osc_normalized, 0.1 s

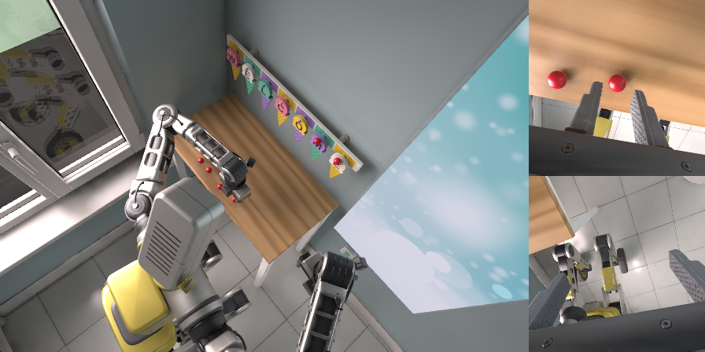R 330 -233 286, 0 0 -100, 0 -100 0, 110. L 333 163 48, 0 0 -100, 12 -99 0, 33. Base. Camera 98 -226 1178, 29 32 -90, 84 -54 8

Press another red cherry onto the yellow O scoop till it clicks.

[0.000, 0.000, 0.000, 0.000, 0.000, 0.000, -1.00, 0.000, 0.000, 0.000, 0.000, 0.000, 0.000, 0.41, 0.000, 0.000, 0.000]
